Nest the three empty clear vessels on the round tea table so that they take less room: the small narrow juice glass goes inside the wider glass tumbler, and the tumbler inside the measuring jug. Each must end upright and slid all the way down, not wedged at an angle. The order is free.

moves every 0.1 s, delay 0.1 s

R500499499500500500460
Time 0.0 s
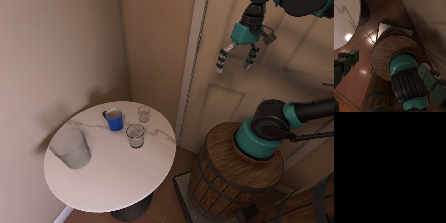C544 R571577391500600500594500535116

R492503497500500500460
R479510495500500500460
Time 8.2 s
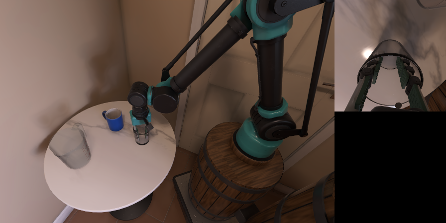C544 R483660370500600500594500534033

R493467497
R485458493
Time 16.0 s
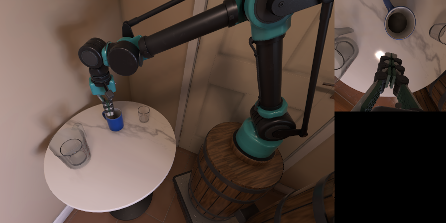C544 R452624376500600499594500534000

R539511535
R538512534
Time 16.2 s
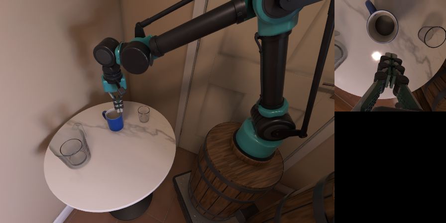C544 R460627383500600499594500534000

R538513533
R536515532
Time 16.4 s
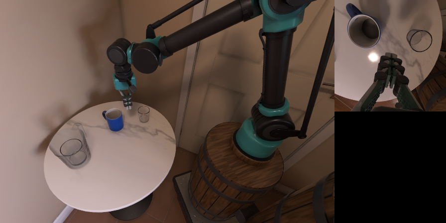C544 R468630391500600499594500534000

R530516527
R522515519
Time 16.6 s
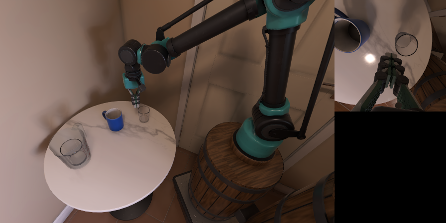C544 R475633398500600499594500535000

R512509510
hold
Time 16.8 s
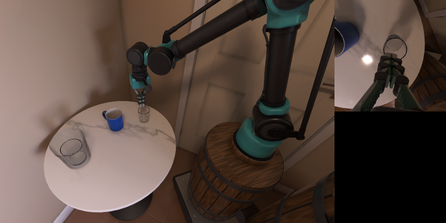C544 R480637403500600499594500534000

hold
hold
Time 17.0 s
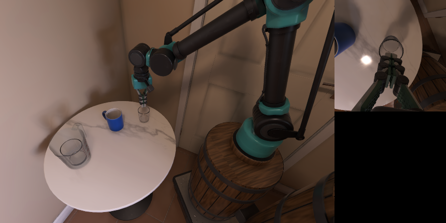C544 R481638404500600500594500534000

hold
R501512500
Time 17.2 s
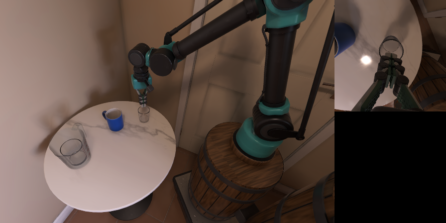C544 R481638404500600500594500534000

R502527500
R502536500
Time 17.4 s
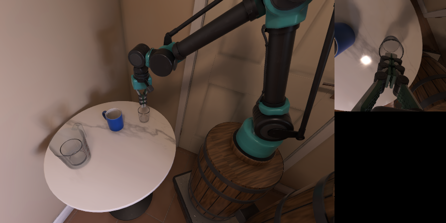C544 R481640404500600500594500534000

R501538500
R501534500
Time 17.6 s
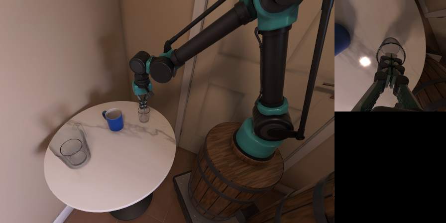C544 R481648404500600500594500534000

R501525500500500500525
R501512500
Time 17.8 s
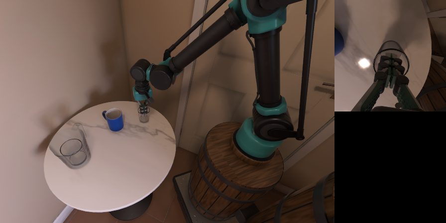C544 R481656404500600500594500534000

R501503500
R501499499
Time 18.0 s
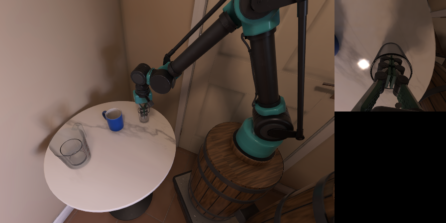C544 R481659404500600500594500534000

hold
hold
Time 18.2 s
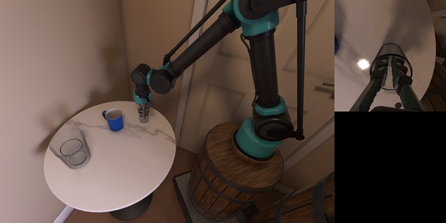C544 R481660404500600500594500534014

hold
hold
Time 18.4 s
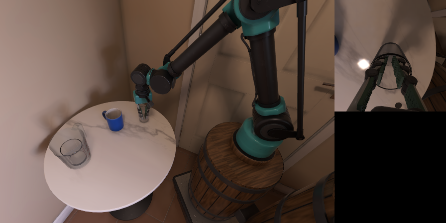C544 R481659404500600500594500534020

hold
hold
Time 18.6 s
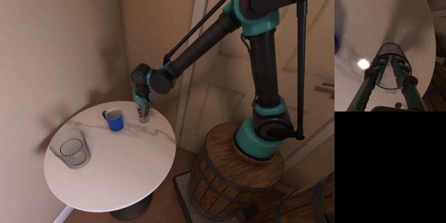C544 R481659404500600500594500534020

R501491500500500500510
R501481500
R501467500
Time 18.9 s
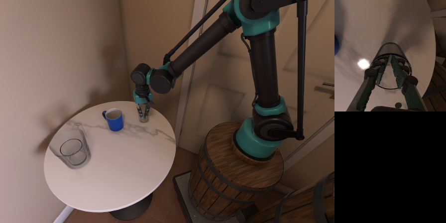C544 R481658404500600500594500534020

R499456498
R492452491
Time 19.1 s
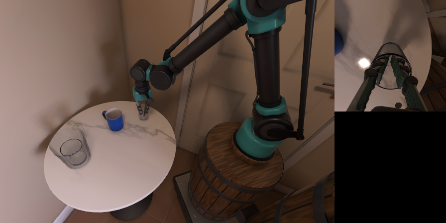C544 R481652404500600500594500534020

R483455483
R475463476
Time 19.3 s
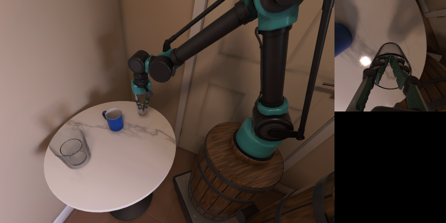C544 R480642402501600500594500534023

R469470471
R466476468
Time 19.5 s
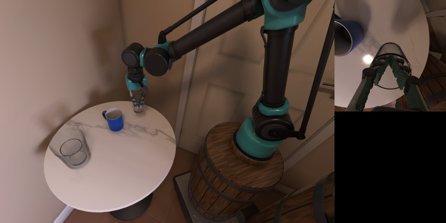C544 R474634397501600500594499534023

R464479466
R463482466
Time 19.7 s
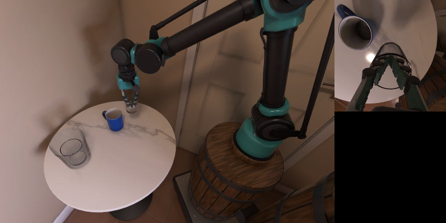C544 R467629390501600500594499534024

R464484465
R463486465
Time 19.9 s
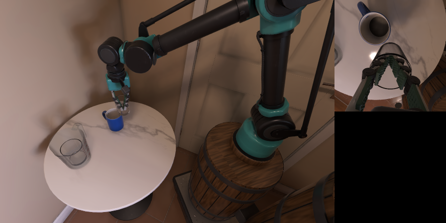C544 R459625383501600500594499534024

R463487465
R462488465
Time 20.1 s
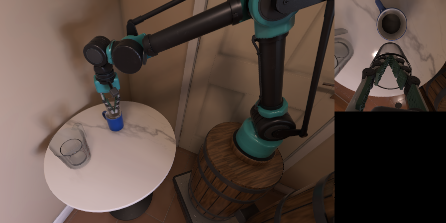C544 R451623375501600500594499534024

R462489465
R462491464
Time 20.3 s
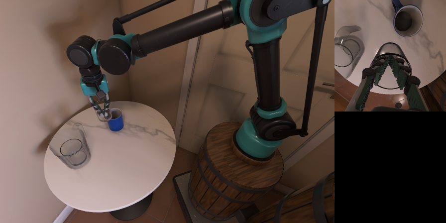C544 R443620367501600500594499534024

R462492464
R462494464
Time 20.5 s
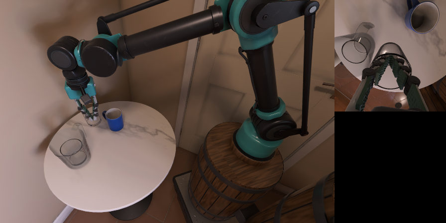C544 R435618359501600500594499534024

R463496466
R469499471
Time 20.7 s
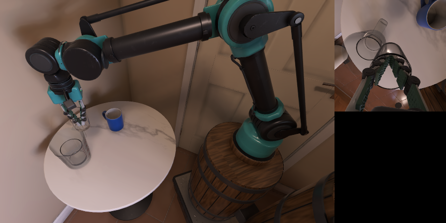C544 R426617352501600500594499534024

R477502477
R487502488
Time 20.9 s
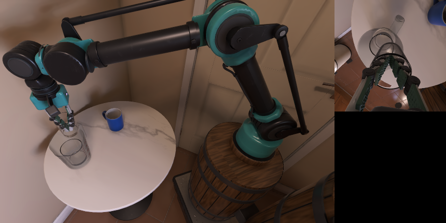C544 R419617345501600500594499534024

hold
R501498500
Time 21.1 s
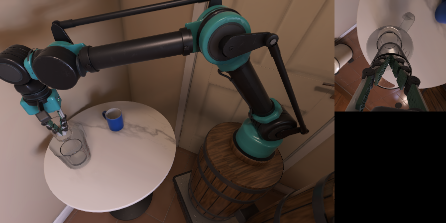C544 R416618341501600500594499534024

hold
hold
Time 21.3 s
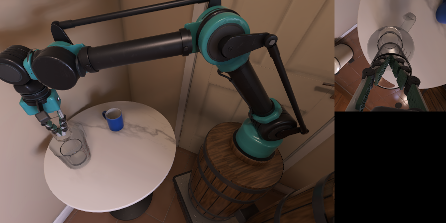C544 R416618341501600500594500534024

R501509499
R501521497
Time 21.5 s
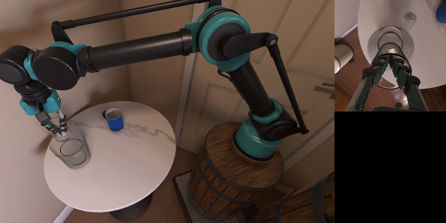C544 R416618341500600500594500534024

R501531498
R501535499
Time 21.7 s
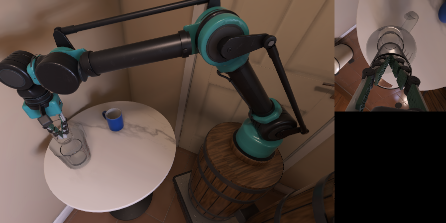C544 R416623341500600500594500534024

R501538500
R501538500
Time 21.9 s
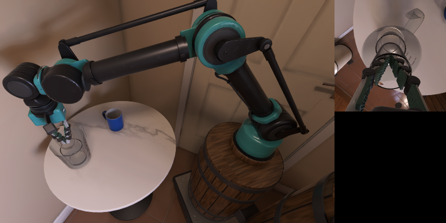C544 R416632341500600500594500534024

R501538500
R501536500
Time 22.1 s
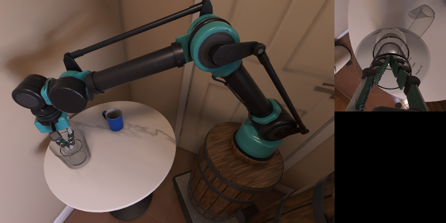C544 R416641341500600500594500534024

R501528499
R501519500500500500490
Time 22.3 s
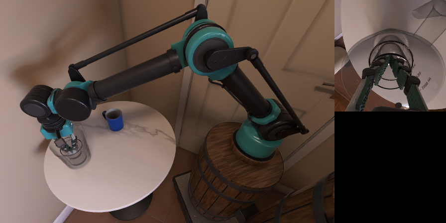C544 R416649341500600500594500534024

R501510500500500500490
R501505500500500500490
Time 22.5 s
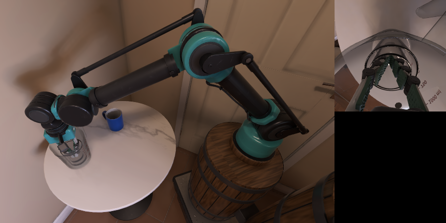C544 R416654341500600500594500534024

R501500499500500500490
R500499499500500500490
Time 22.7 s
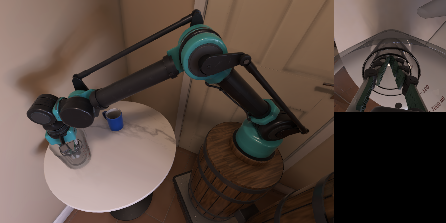C544 R416656341500600500594500534017

R501498500500500500483
hold
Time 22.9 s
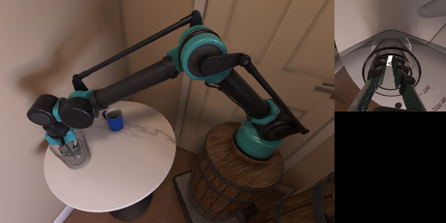C544 R416656341500600500594500534011

R501498500
hold
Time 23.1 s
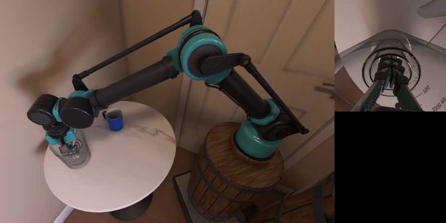C544 R416656341500600500594500534000

R501496500
R501483500
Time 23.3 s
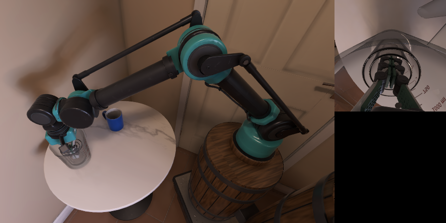C544 R416656341500600500594500534000

R501467500
R501454500
